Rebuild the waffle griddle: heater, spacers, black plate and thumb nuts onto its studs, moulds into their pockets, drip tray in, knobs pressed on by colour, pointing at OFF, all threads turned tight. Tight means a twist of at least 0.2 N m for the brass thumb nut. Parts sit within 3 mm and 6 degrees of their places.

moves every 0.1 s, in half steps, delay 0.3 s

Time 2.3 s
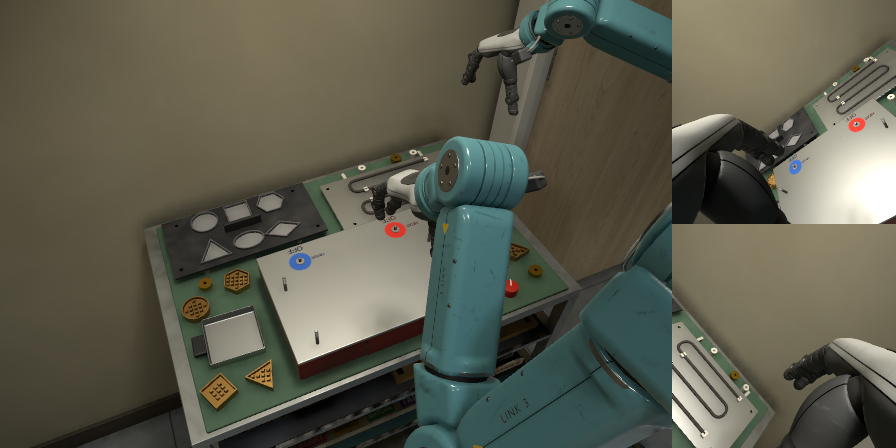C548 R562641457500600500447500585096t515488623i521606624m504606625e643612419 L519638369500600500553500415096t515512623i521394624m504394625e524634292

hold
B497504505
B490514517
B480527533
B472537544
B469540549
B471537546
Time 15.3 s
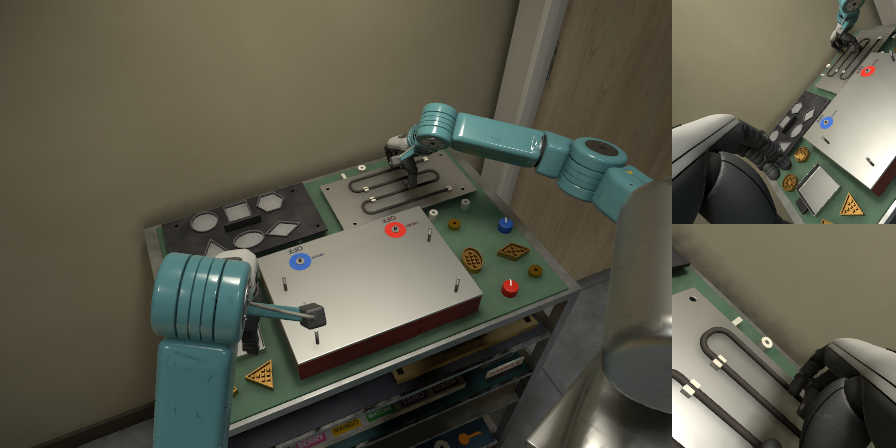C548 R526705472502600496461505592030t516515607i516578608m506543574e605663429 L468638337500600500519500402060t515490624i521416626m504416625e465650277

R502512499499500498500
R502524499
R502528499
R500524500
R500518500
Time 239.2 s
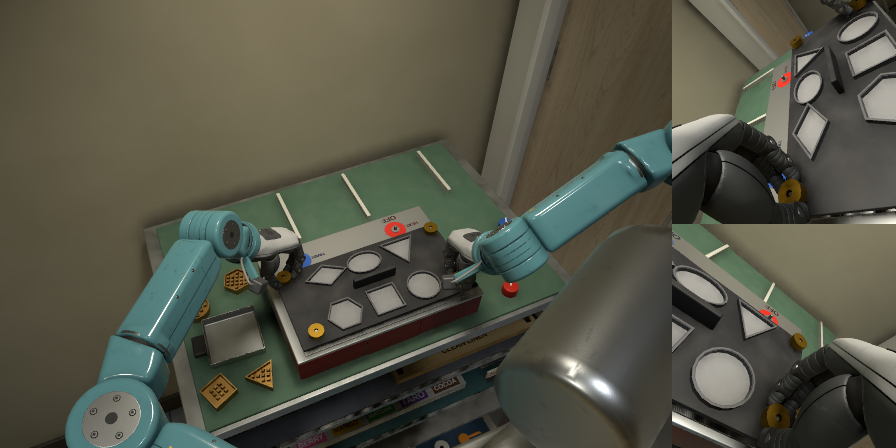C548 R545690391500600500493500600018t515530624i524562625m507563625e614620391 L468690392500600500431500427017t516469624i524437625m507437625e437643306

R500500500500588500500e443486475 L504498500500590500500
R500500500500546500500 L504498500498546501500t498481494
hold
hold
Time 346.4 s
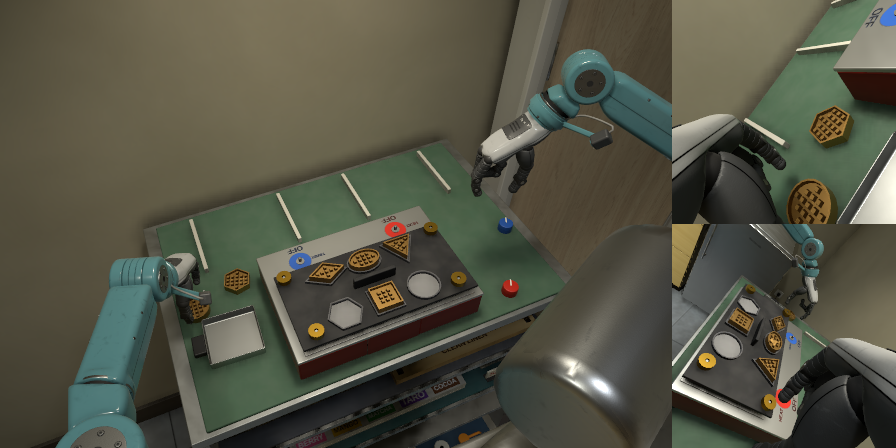C548 R561661417500600500401500488029t515516624i515577626m506543574e642643394 L425704392500600500505500400047t515495624i516411625m507457574e433648297

L500516500t500496500i500505500
R500500500 L498530501498500501500
L498532501t500496500i500505500
L500524500t500496500i500505500
L499516498t500496500i500505500
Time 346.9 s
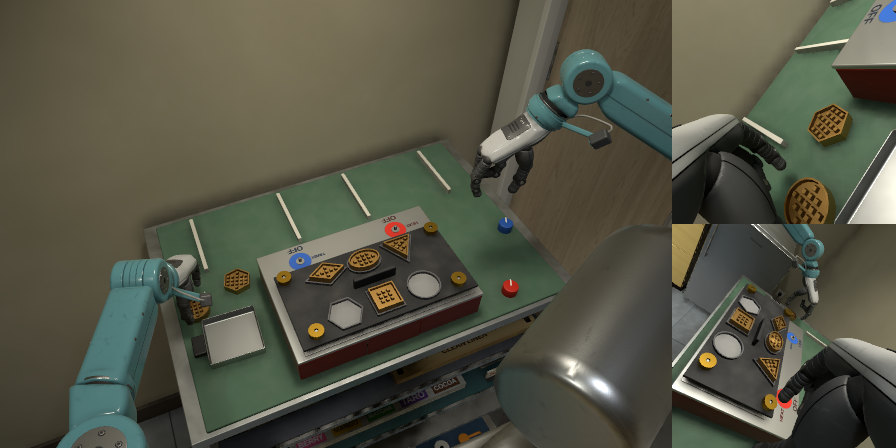C548 R560661417501600499401500487029t515516624i515577626m506543574e641643394 L425707392500600500505500400044t515494624i516413625m507457574e433649297

L499508498t500496500i500505500
L500504500t500496500i500505500
Lt500497500i500505500
Lt500497500i499505500
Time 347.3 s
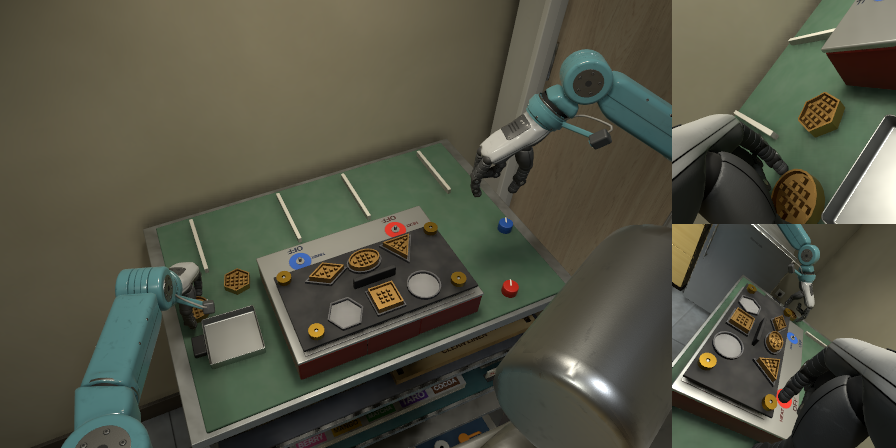C548 R560661417501600499401501487029t515516624i515577626m506543574e641643394 L425711392500600499505499400037t515489624i516419625m507457574e433651298

Lt500501500i499500500
Lt500496500i500504500
Lt500492499i501507499m500500497
L500496500t501489499i502510499
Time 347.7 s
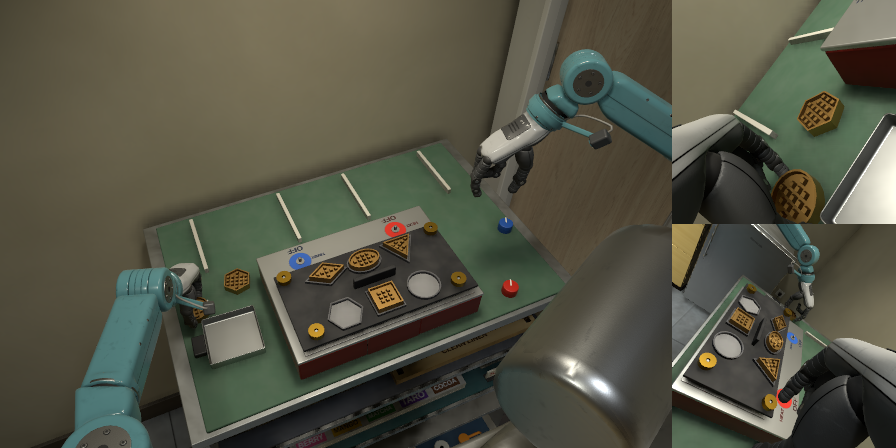C548 R560661417501600499401500488029t515516624i515577626m506543574e641643394 L425711392500600499505499400032t515487625i515423625m507457574e433651298

L500480500m500500497
L498458501t500488499i501511499m500500497
L500432500i500511498m500500497
L502410499m500500497
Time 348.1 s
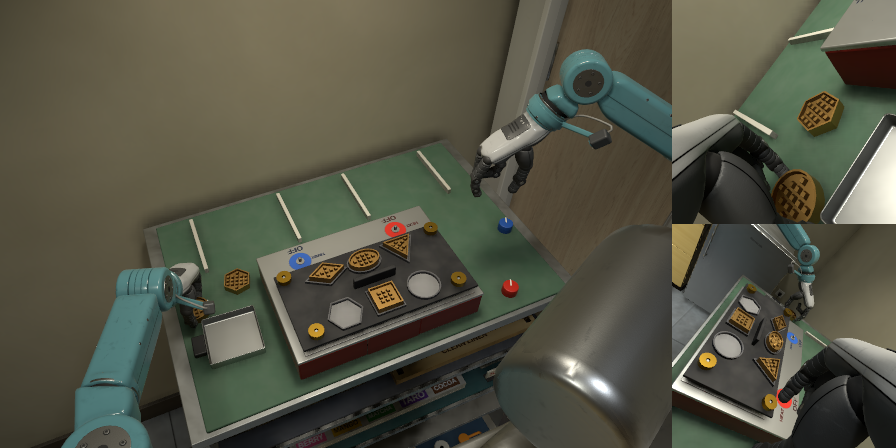C548 R560662417501600499401501488029t515516624i515577626m506543574e641643394 L425711392500600499505499400031t515486624i516424625m507456571e433651298

L511400500m500500497e502462495
L525404499e504458499
L555428498500500500500m500500497e503466497
L581454499e503474497
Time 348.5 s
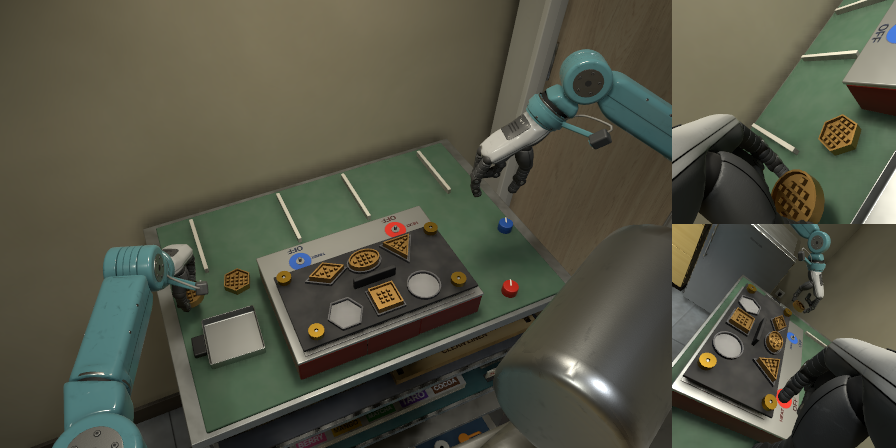C548 R560661417501600499401501488029t515516624i515577626m506543574e641643394 L425696392500600500505500400030t515486625i515424625m507456568e433647297

L597478497m500500497e502480495
L606488496
L608494497
L606492498m500499499
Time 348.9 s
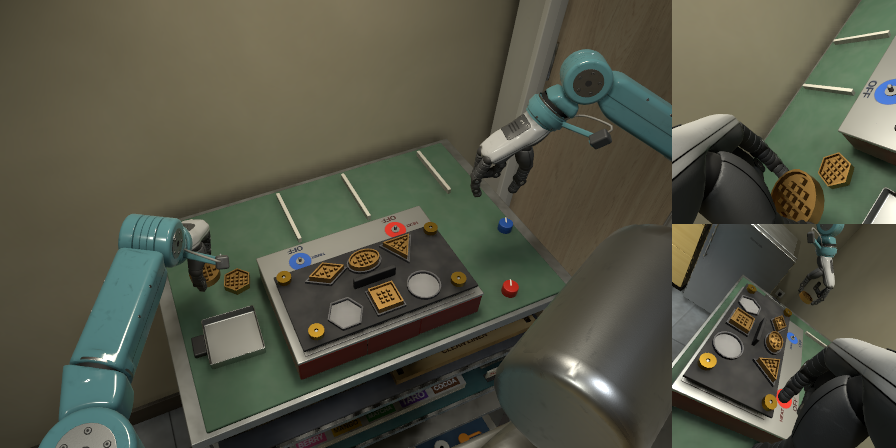C548 R560661417501600499401501488029t515516624i515577626m506543574e641643394 L438682392500600500505500400030t515486625i515424625m507456565e434640296

L606494498
L606494498e514480531
L608494497e523474538
L608494497e525474542
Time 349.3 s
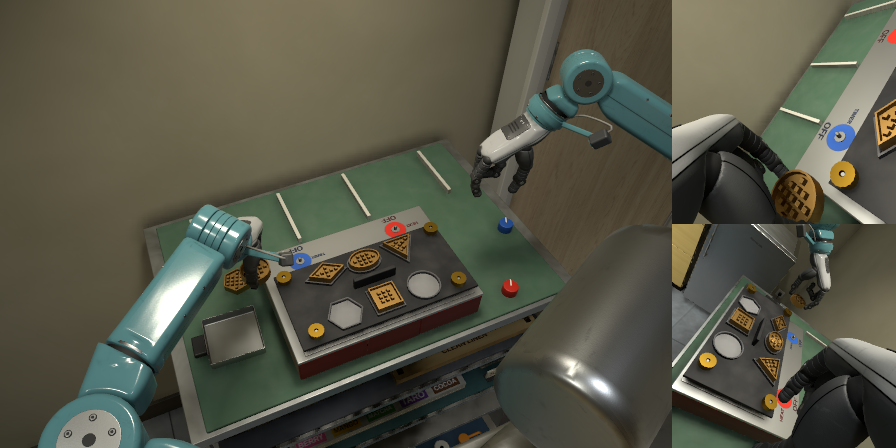C548 R560661417501600499401501488029t515516624i515577626m506543574e641643394 L460681391500600500505500400031t515486625i515424625m507456563e435637298

L608490497e529474547
L606494496e535476553
L606494498e541478557
L606494498e546478558
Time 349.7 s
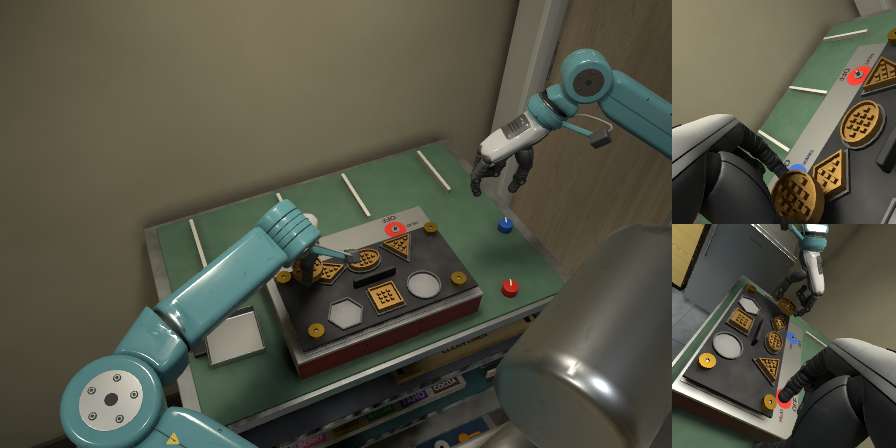C548 R560661416501600500401501487029t515516624i515577626m506543574e641643394 L483679390500600500505500400031t515486625i515424625m507455563e439632306

L606494496e552476557
L602492497502500499500e557472553
L591494497
L577500499
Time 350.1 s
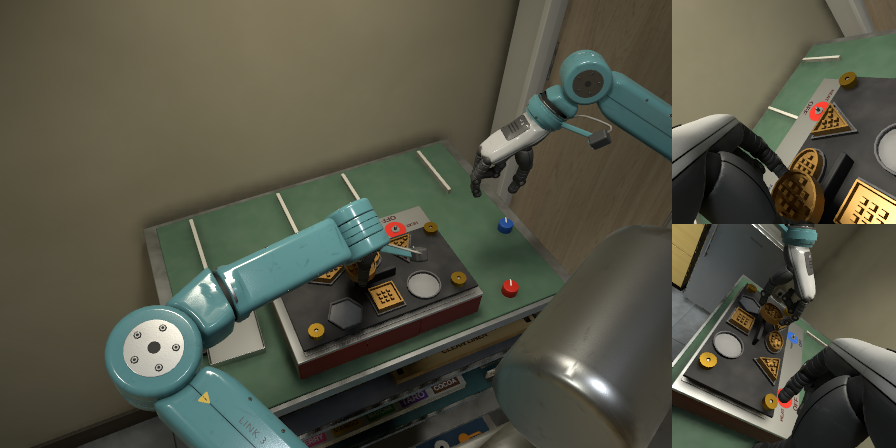C548 R560662417501600499401501488029t515516624i515577626m506543574e641643394 L503678390500600500505500400031t515486625i515424625m507455563e448627318

L564510499
L555520498
L536530499
L515534499
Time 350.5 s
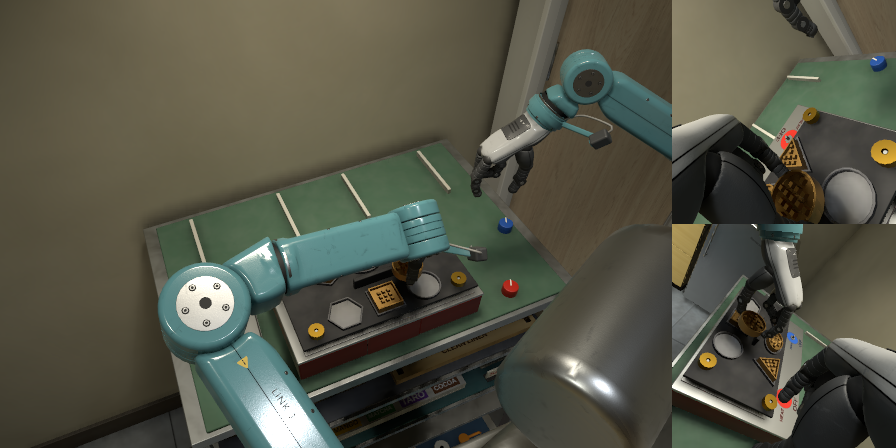C548 R560662417501600499401501488029t515516624i515577626m506543574e641643394 L524678390500600500505500400031t515486625i515424625m507455563e459622329

L502522499
L500508500
hold
L500500500
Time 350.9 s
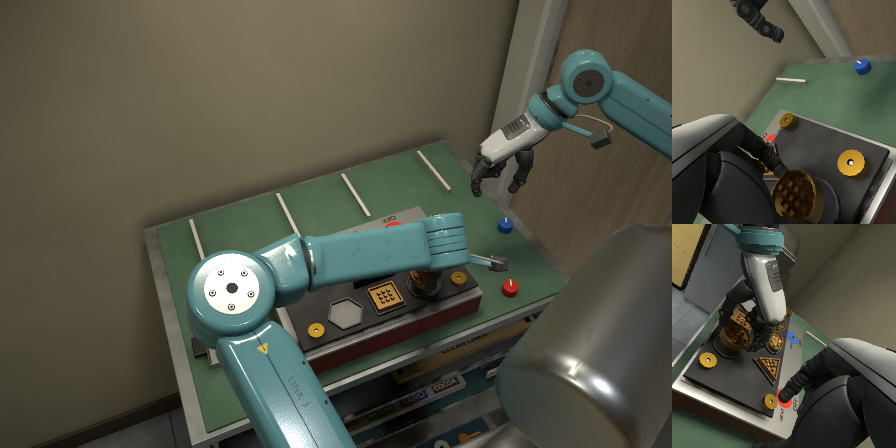C548 R560662417501600499401501488029t515516624i515577626m506543574e641643394 L530684390500600500505500400031t515486625i515424625m507455563e465624334

L500502500
L500508500
L500516500e501502502
L500520500e501502502
L500518500
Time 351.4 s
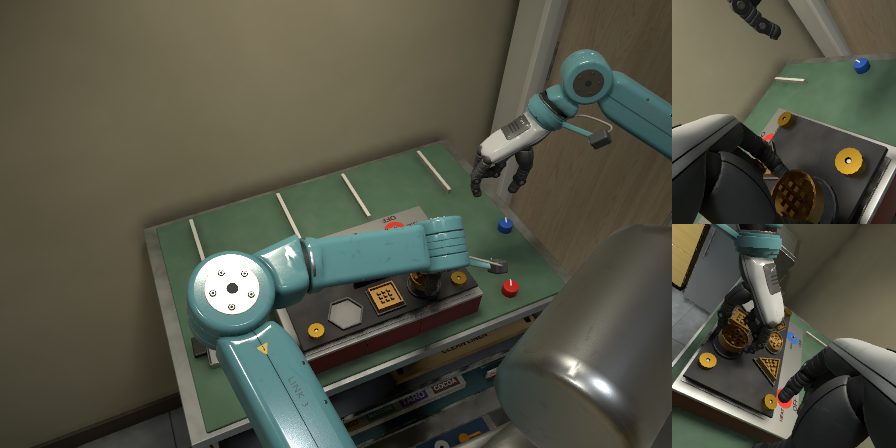C548 R560661417501600499401501488029t515516624i515577626m506543574e641643394 L530684390500600500505500400031t515486625i515424625m507455563e465625334

hold
hold
Lt499489498i502511498
hold
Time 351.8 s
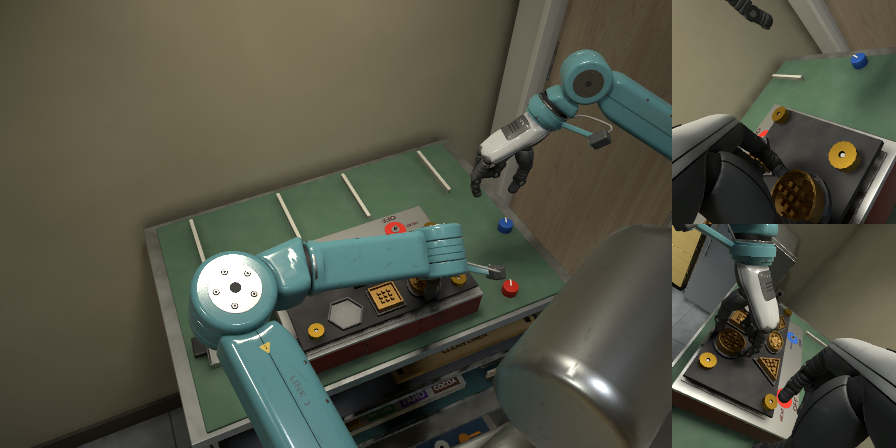C548 R560662417501600499401501488029t515516624i515577626m506543574e641643394 L530688390500600500505500400031t515486625i515424625m507455563e465626335

L500502500t499491499i501508499
Lt501497500i500503500
L500504500t501500500i499499500
Lt501501500i499499500
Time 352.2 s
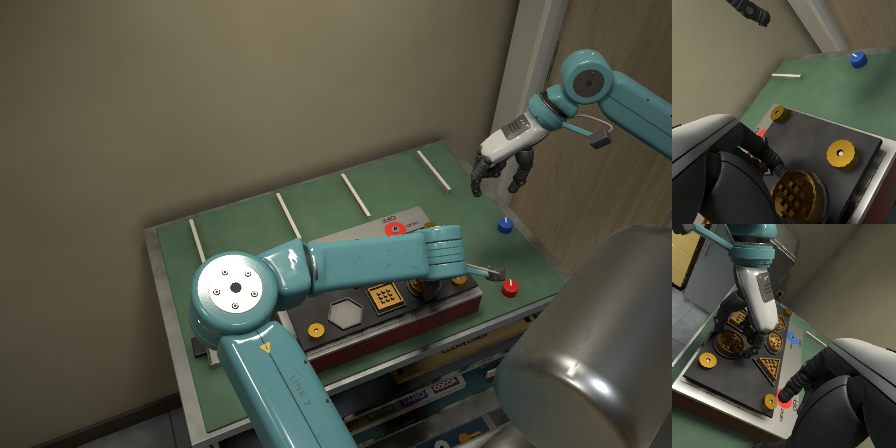C548 R560661417501600499401500488029t515516624i515577626m506543574e641643394 L530688390500600500505500400031t514486624i516424625m507455563e465626335

L500498500t501502500i500498500
L500480500t501502500i500498500
L496462500500498500500t501506500i500493500m500500502
L480456503500494500500t500507500i500491500m500501506
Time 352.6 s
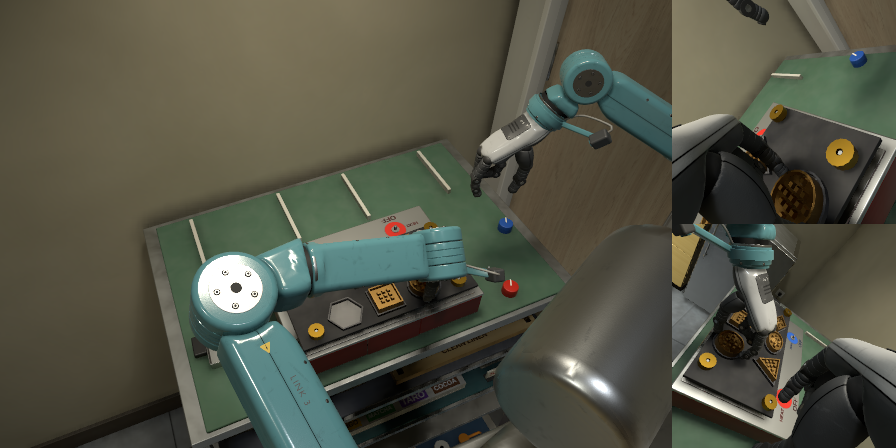C548 R560661417501600499401501488029t515516624i515577626m506543574e641643394 L530689390500600500505500400033t514487624i515422625m507455563e465626335

L462462508500488500500t500505500
R500500500 L447476514500488500500m500500506
L437490515500490500500m500500506
L423500517498488501500e463504469
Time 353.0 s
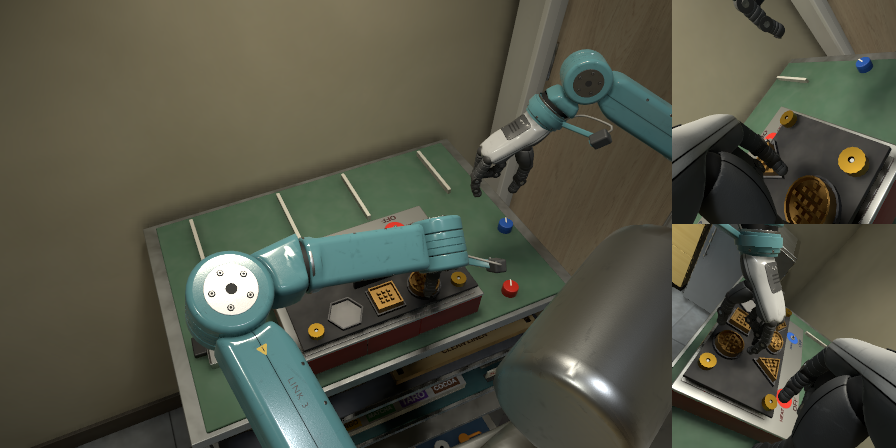C548 R560661417501600499401500488029t515516624i515577626m506543574e641643394 L529683390500600500507500400041t515492624i515416625m507456565e464624333

L409504520498486501500m500500504e459510466
L399504521500486500500e458512463
L393508522500484500500
L392504524500484500500
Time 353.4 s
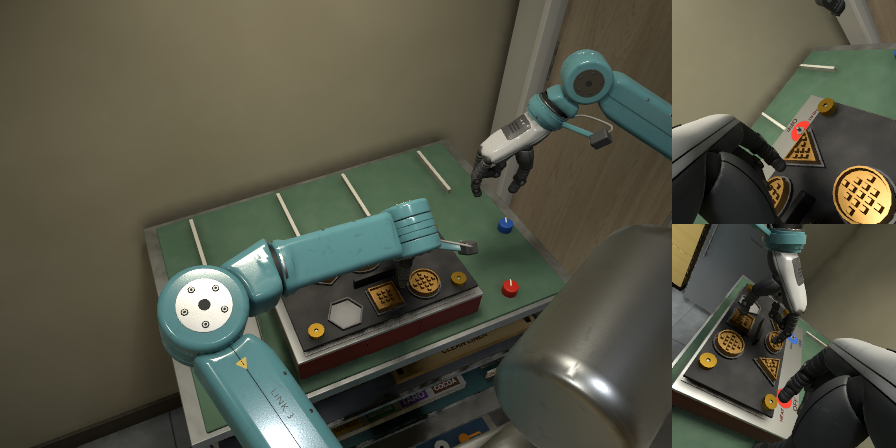C548 R560661417501600499401500488029t515516624i515577626m506543574e641643394 L515680393500600500515500401045t515494624i515413625m507456572e458624328

L392508524500484500500
L392506524500484500500
L391506522501482502500e481510477
L392504524501482502500
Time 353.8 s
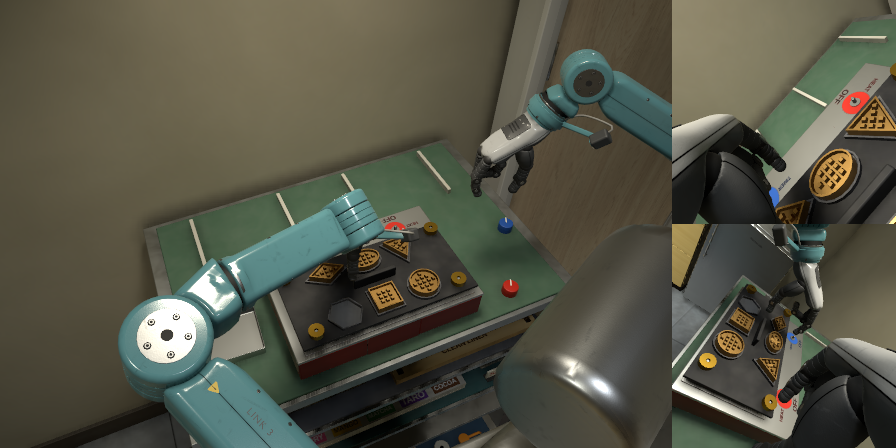C548 R560661416500600500401500488029t515516624i515577626m506543574e641643394 L493681397500600500526499403045t515494624i515413625m507456574e449627320

L392504524501484502500
L392506524500484500500
L395510523500484500500
L407530520501482502500
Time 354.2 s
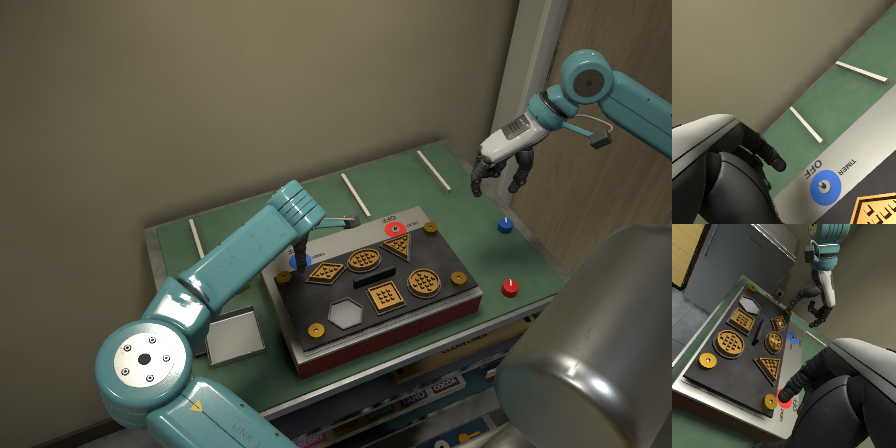C548 R561661416501600500401500488029t515516624i515577626m506543574e641643394 L470682402500600500538499407045t515494624i515413625m507456574e444631315

L423554517501480502500e499524509
L453578512503482501500e500528511
L479586506502484499500e501532513
L496574500500490500500
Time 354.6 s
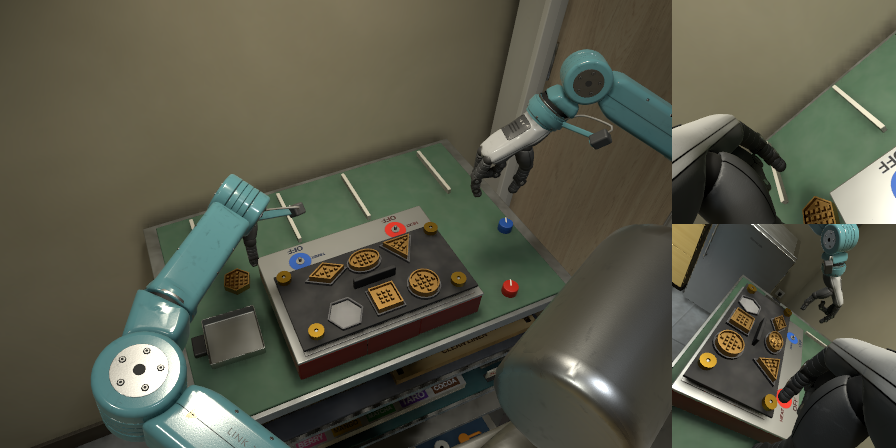C548 R561661416501600499401500488029t515516624i515577626m506543574e641643394 L448685407500600499549499413045t515494624i515413625m507456574e443635314

L500552500
L502528499
hold
hold
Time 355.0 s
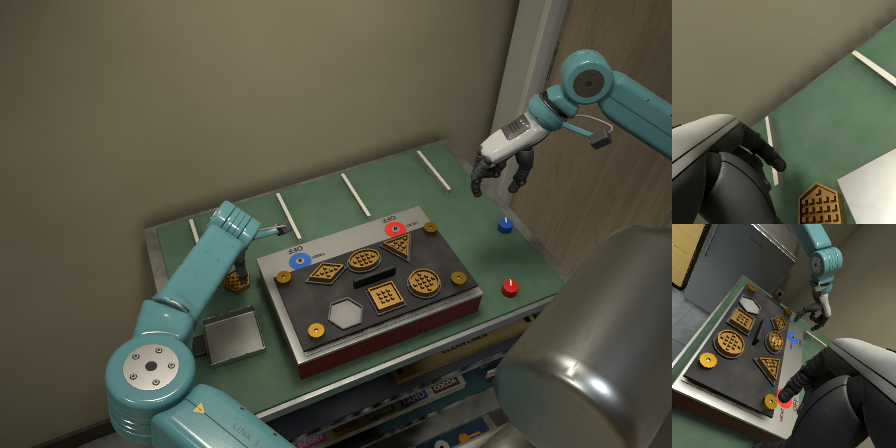C548 R560661416501600499401501488029t515516624i515577626m506543574e641643394 L442700408501600500558499418045t515494624i515413625m507456574e443641317

hold
L501512502500498500500t500495500i500505500
L499526503503498501500
L500530500t500495500i500505500
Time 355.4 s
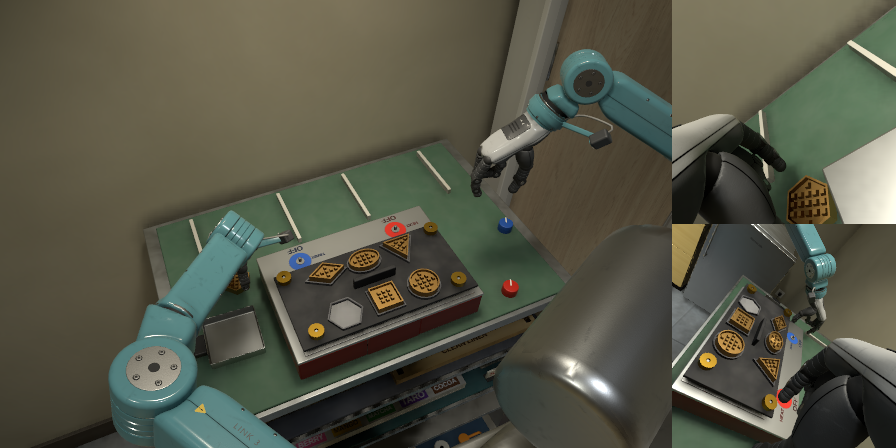C548 R560661416501600499401500488029t515516624i515577626m506543574e641643394 L442705408500600499558499419045t515494624i515413625m507456574e443643317

L500526500500500500500t500496500i500505500
L500516500t500496500i500505500
L500508500i500505500
L500502500t500496500i500505500
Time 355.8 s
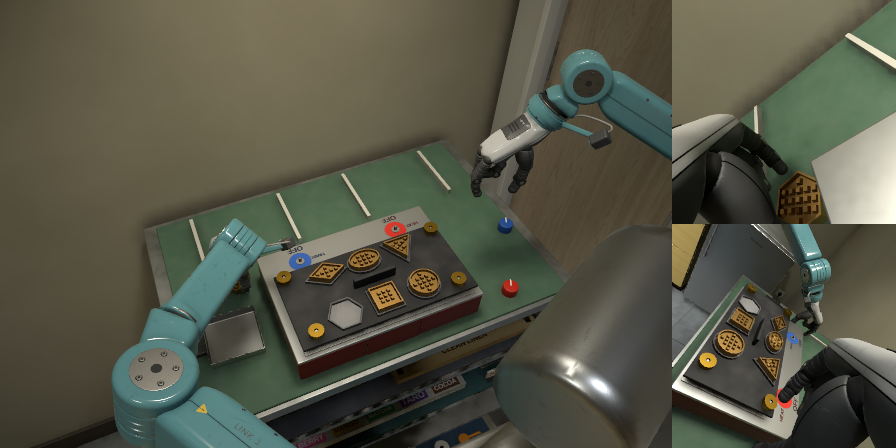C548 R560662417501600499401501488029t515516624i515577626m506543574e641643394 L442710408500600500559500419038t515490624i515418625m507456574e443645318

Lt500496500i500505500
Lt500496500i500505500
Lt500499500i500502500
Lt501495499i501505499m500500498
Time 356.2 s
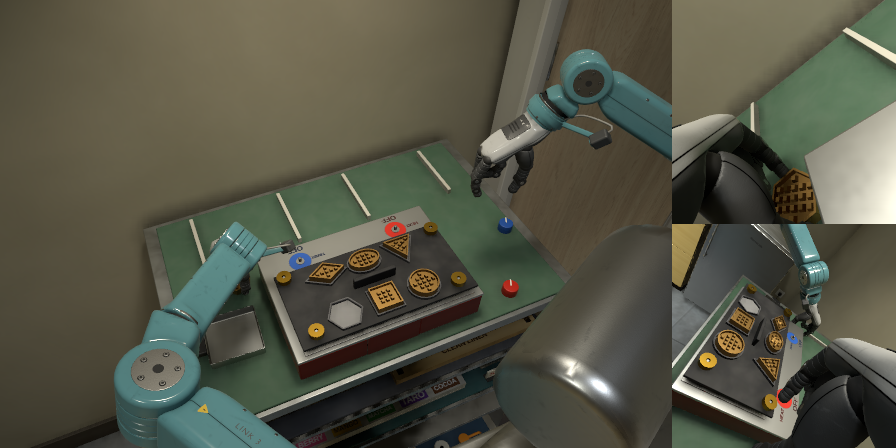C548 R560661416501600499401501488029t515516624i515577626m506543574e641643394 L442711408500600500559500419031t515486624i515423625m507456574e443646318

Lt501491499i501509498m500500497
Lt501489499i501510498
Lt501489499i501511499m500500497
L500496500m500500497
L500480500m500500497
L500458500m500500497
L500430500500502500500e501462491
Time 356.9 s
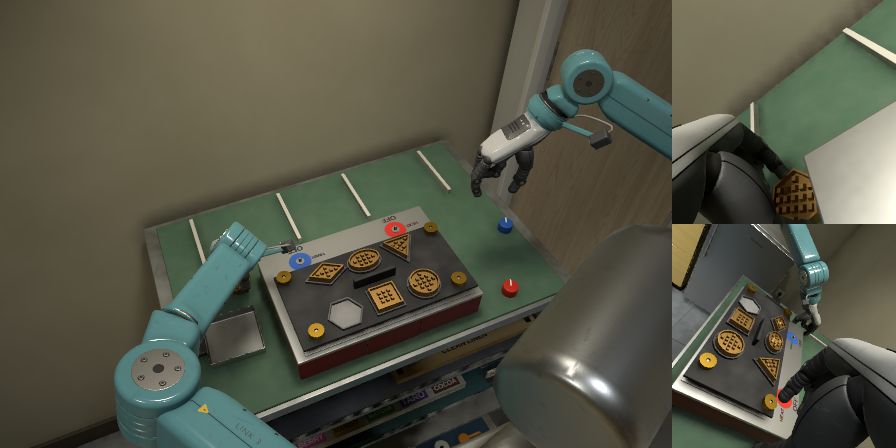C548 R560661417501600499401501488029t515516624i515577626m506543574e641643394 L442711408500600500559500419028t515484624i515425625m507456571e443646318

L502408499500506500500m500500497
L512398491500508500500
L528404483500508500500m500500497
L552428467500510500500
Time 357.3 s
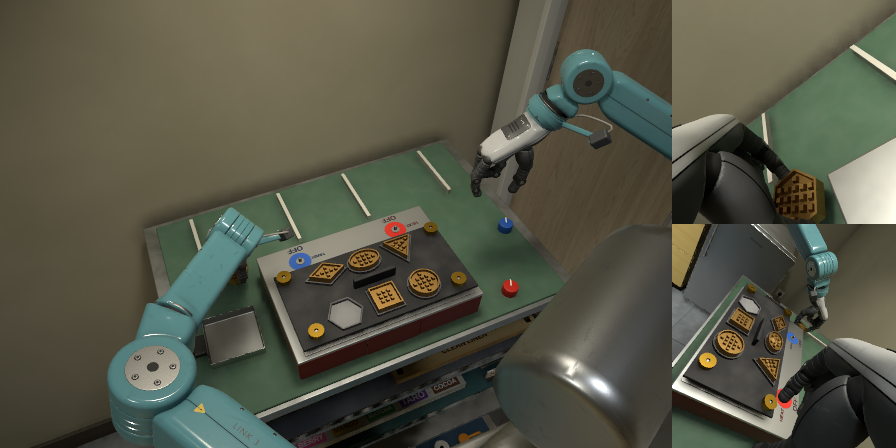C548 R560661417501600499401500487029t515516624i515577626m506543574e641643394 L442700409500600500558500419028t515484624i515426626m507456567e443642317

Re502500499 L575454454500510500500e494468472
L586476446498508501500m500499498
L592486443498508501500
L594490443499508498500
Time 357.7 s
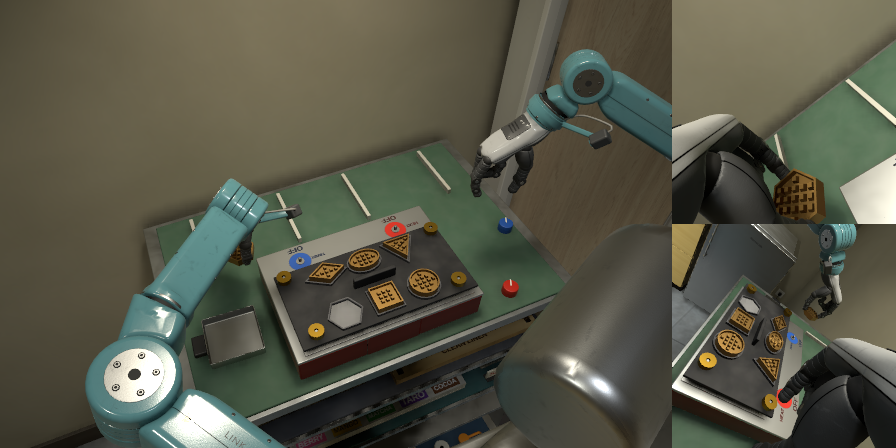C548 R560662417501600499401500488029t515516624i515577626m506543574e641643394 L448684405500600501553501415028t515484624i515426626m507456565e442634313

L594490443499508498500
L594490443499508498500e507476497
L590490444498506501500
L580492450498506501500
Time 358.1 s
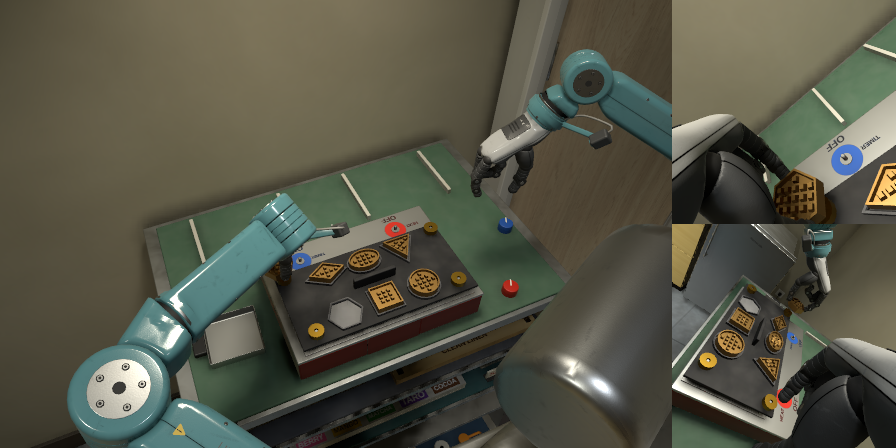C548 R560662417501600499401500488029t515516624i515577626m506543574e641643394 L469680392500600501547501412029t515484624i515426626m507455563e441630308

L568496459499506498500
L557506465499506498500
L551516470497506499500
L533530481
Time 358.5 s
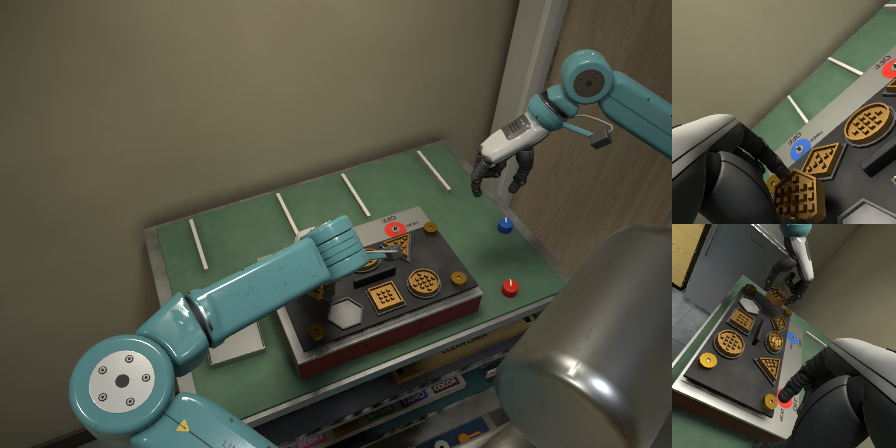C548 R561661417501600499401500488029t515516624i515577626m506543574e641643394 L487678381499600501543501410029t515484624i515426626m507455563e443625309

L514534492500504500500e504508511
L501524497e498504501
L500508500
hold
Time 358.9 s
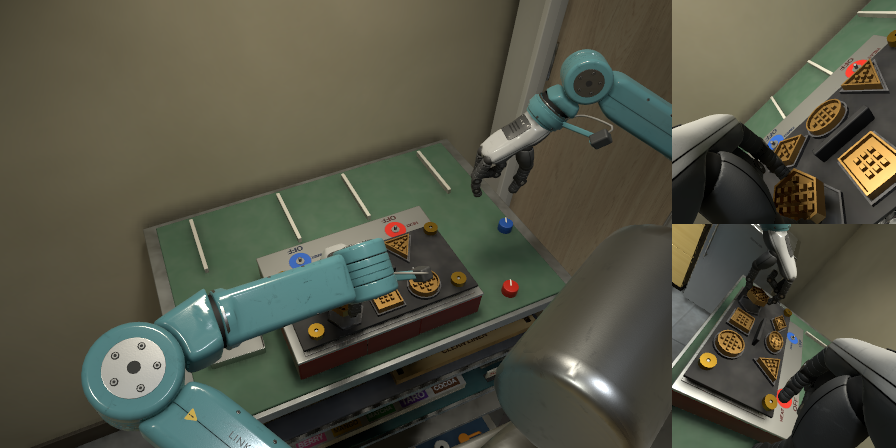C548 R561661416501600499401500488029t515516624i515577626m506543574e641643394 L495681376500600500540500408029t515484624i515426626m507455563e445625312

hold
hold
hold
L497506499499500498500
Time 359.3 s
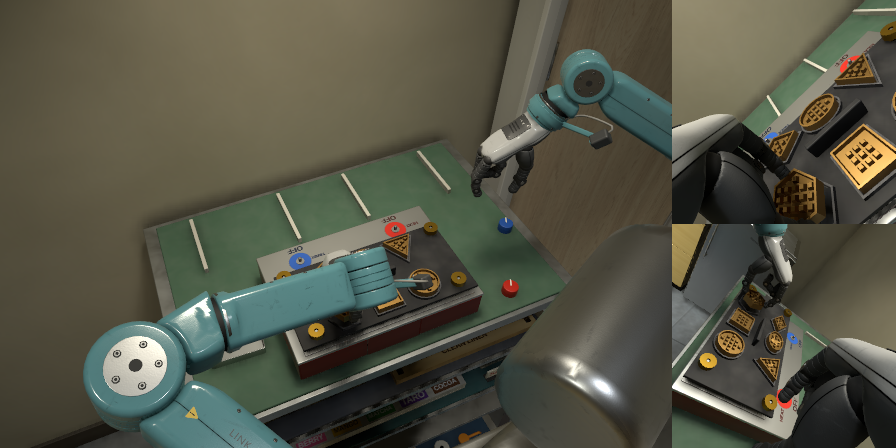C548 R561661416501600499401500488029t515516624i515577626m506543574e641642394 L496684375499600500539500408029t515484624i515426626m507455563e445625312

L497516499
L497520499
L500516500
L500510500
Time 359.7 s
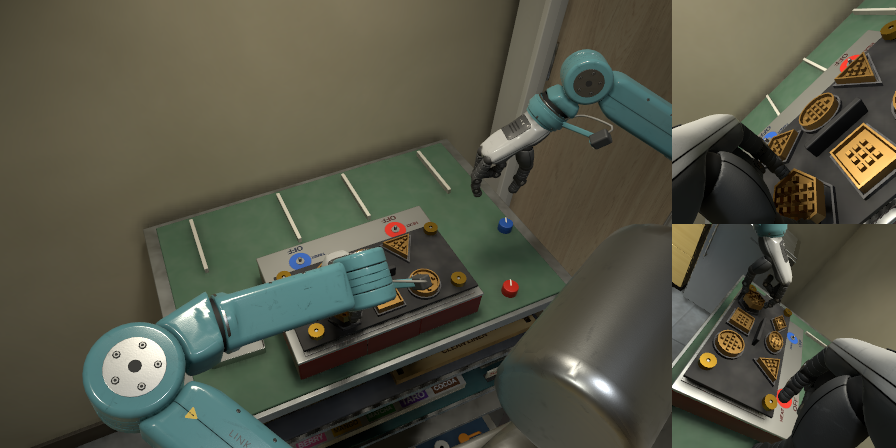C548 R561661416501600499401500488029t515516624i515577626m506543574e641642394 L496685375500600500539500408029t515484624i515426626m507455563e445626312

hold
hold
hold
L500502500t500495499i501505499
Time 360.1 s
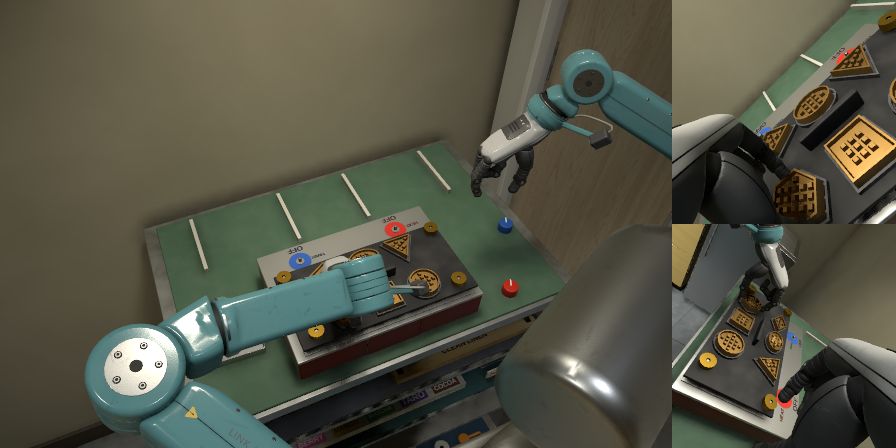C548 R561661417501600499401500488029t515516624i515577626m506543574e641642394 L495688375500600500539500408029t515484624i515426626m507455563e444628313

Lt500499500i500501500
L500502500t500501500i500499500
L500498500t500502500i500498500
L500490500t500502500i500498500
L500476500t500503500i500497500
L500464500t500504500i500494500m500501504
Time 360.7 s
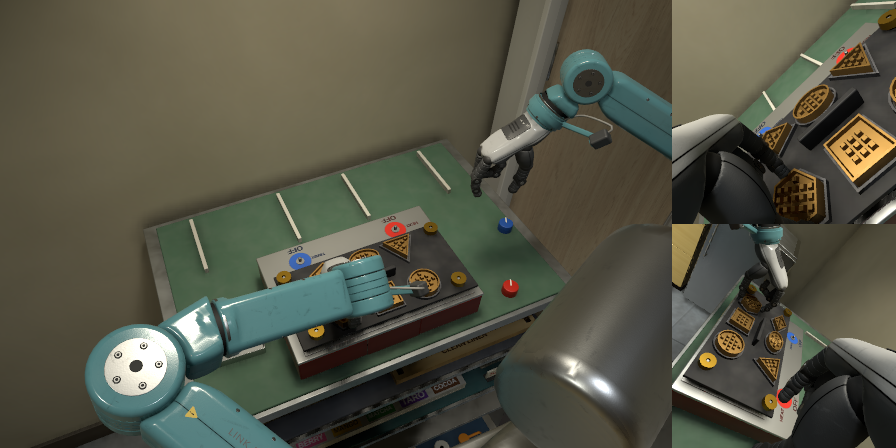C548 R560661417501600499401501488029t515516624i515577626m506543574e641642394 L495688375500600500539500408031t515486624i515425626m507455563e444628313

L500458500t500502500m500501506
L500462500m500500507
L500472500t500499500m500500506
L500486500m500500506
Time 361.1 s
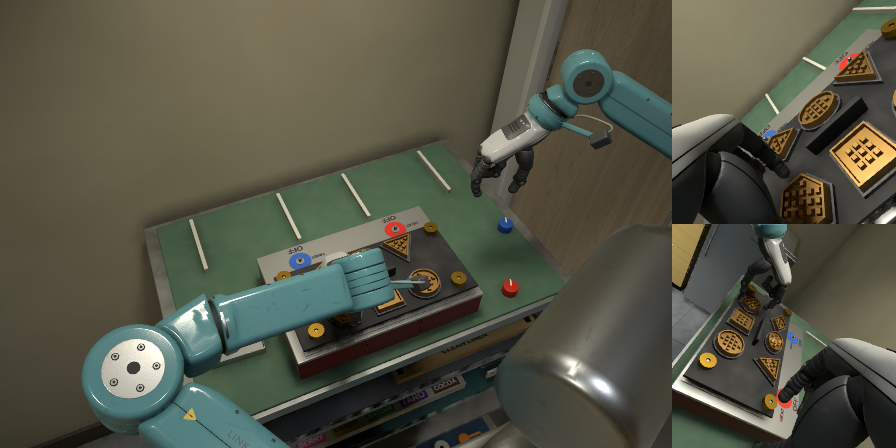C548 R560661417501600499401500488029t515516624i515577626m506543574e641642394 L495684375500600500539500408035t515488624i515421626m507455563e444626312

hold
hold
B501500499
B504501491
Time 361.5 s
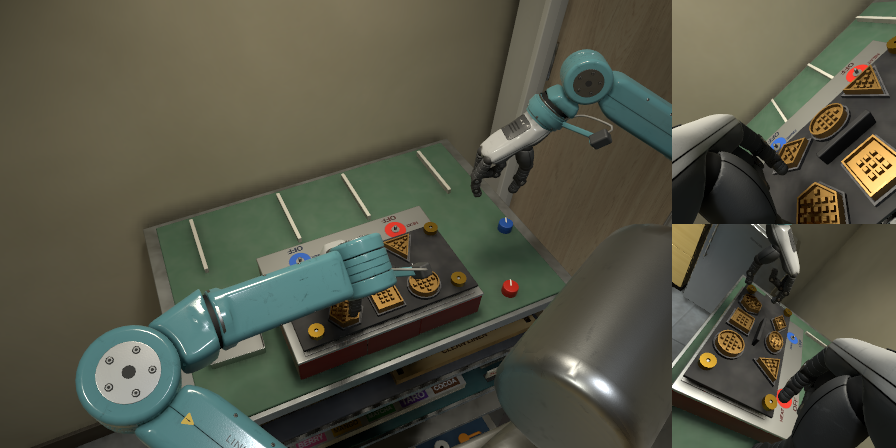C548 R560661416501600499401500488029t515516624i515577626m506543574e641642394 L495678375500600500539500408037t515489624i515418626m507456572e444624311

B511502475
B520504458
B527505445
R499502503500500500500 B531506437
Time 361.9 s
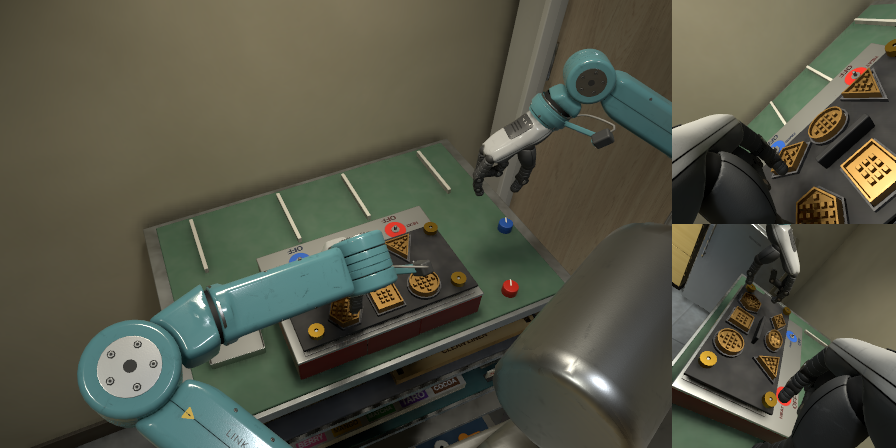C548 R562661417501600500401501489029t515516624i515577626m506543574e642642394 L497678377500600500537500407037t515489624i515418626m507456574e444624312

R500500500 B531505434
B530505437
B526505446
B519504460
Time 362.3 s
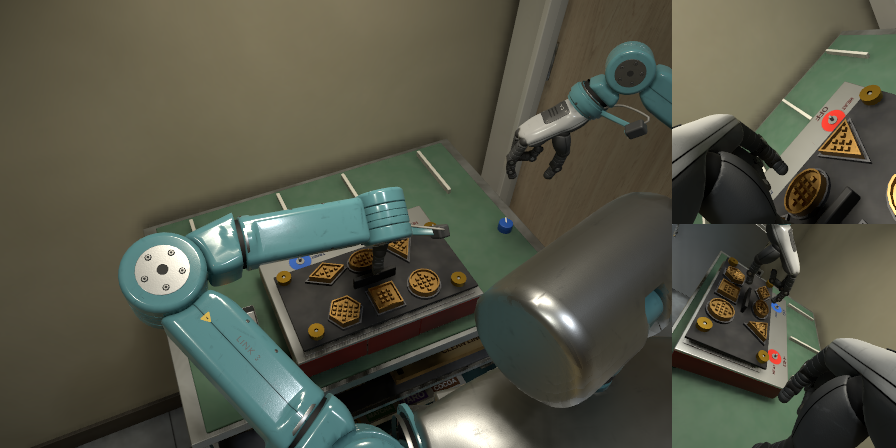C548 R580662428501600500400501506029t515516624i515577626m506543574e654643391 L509678399500600500521500402037t515489624i515418626m507456574e446624341

B511502476
hold
hold
hold
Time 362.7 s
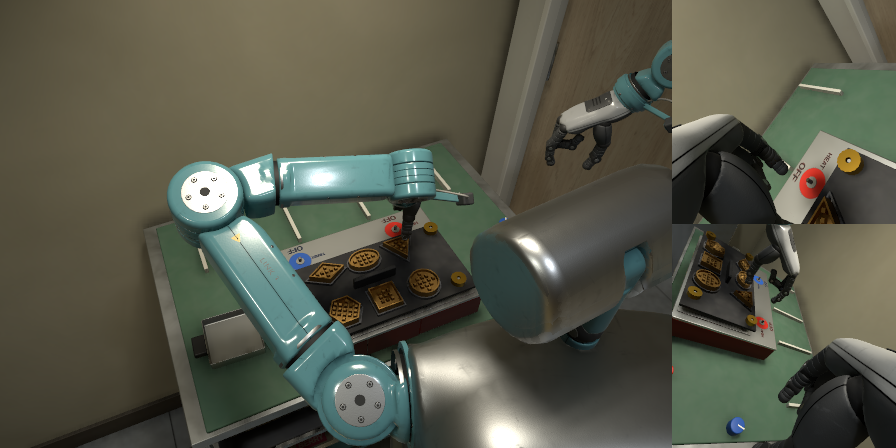C548 R597662434500600499402500520029t515516624i515577626m506543574e666643386 L522678416500600499507499400037t515489624i515418626m507456574e453624370

hold
hold
hold
hold
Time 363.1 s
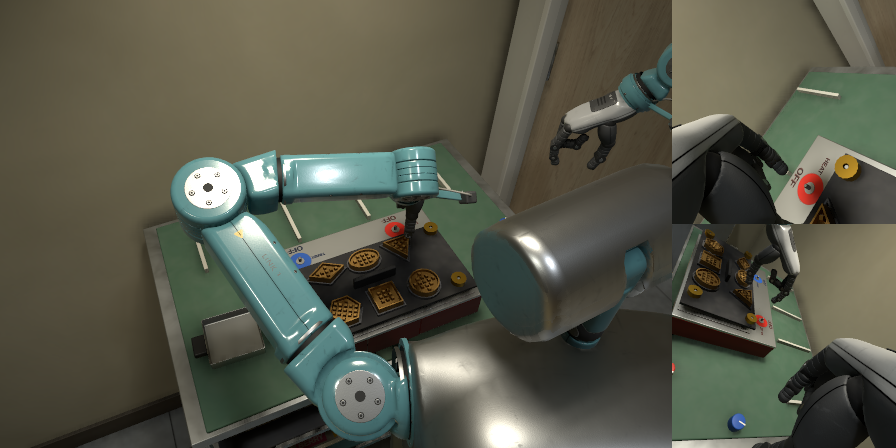C548 R598661433500600500402500522029t515516624i515577626m506543574e667642385 L523678417500600500506500400037t515489624i515418626m507456574e454624373

L489484498500498500500t500501500i500499500
L477472496500496500500
L457478495500494500500
L439494491500494500500
L420508488500494500500
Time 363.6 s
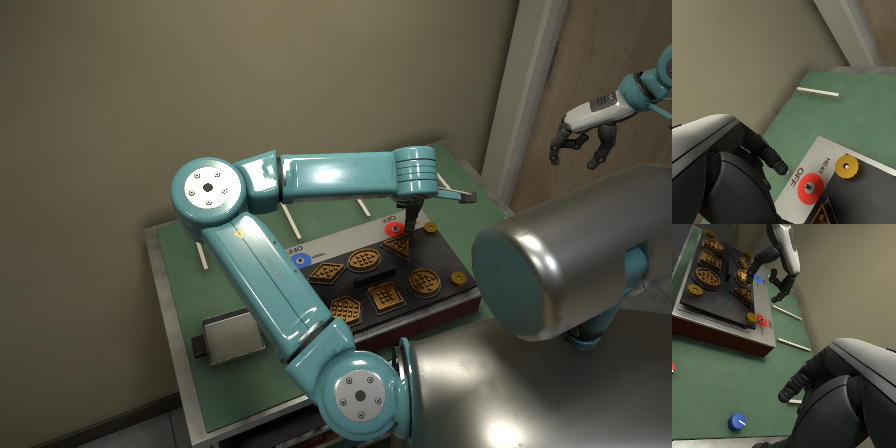C548 R598662434500600500402501522029t515516624i515577626m506543574e667642385 L523677417500600500506500400037t515489624i515417626m507456574e453623372

L407514482500492500500
L401518476500492500500e435538420
L397520471501492502500
L395518465501492502500
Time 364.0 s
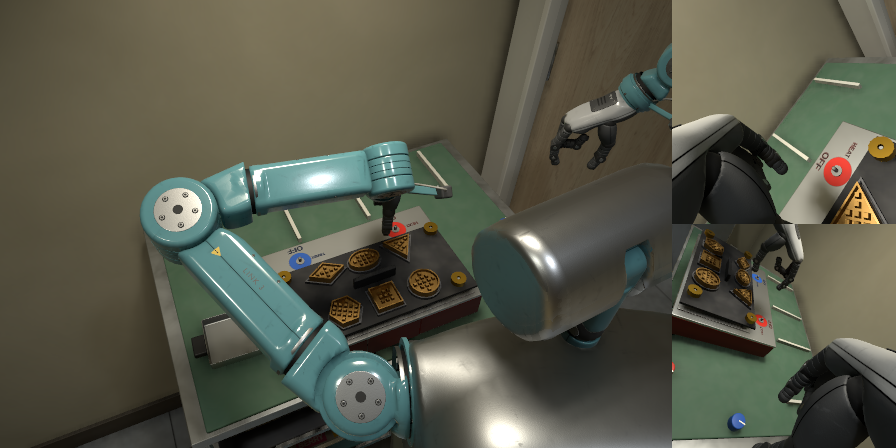C548 R598662434500600500402500522029t515516624i515577626m506543574e667642385 L511675415501600500510500401038t515489624i515417626m507456574e444626364

L395518461498490501500
L398518458498492501500
L401518454498492501500
L402518452500494500500
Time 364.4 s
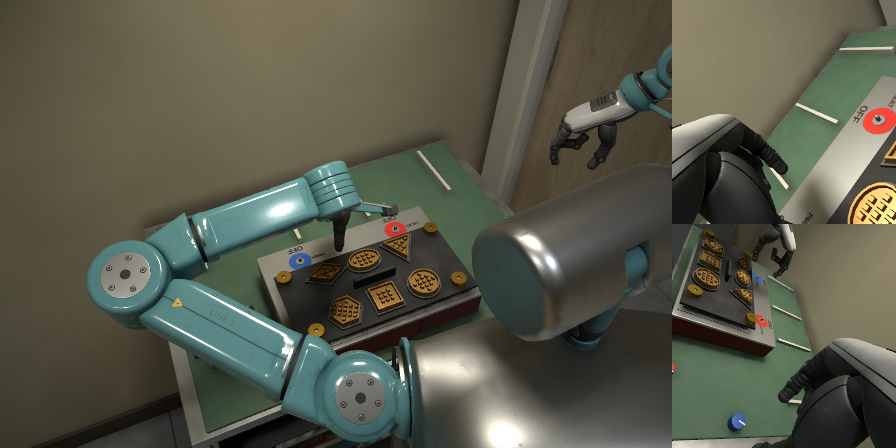C548 R598661433500600500402500522029t515516624i515577626m506543574e667642385 L489679409500600501516500401038t515489624i515417626m507456574e430636345

L403518447501494502500
L404516445501494502500e511572395
L407516441498494501500e519570405
L410516438498494501500e528564412
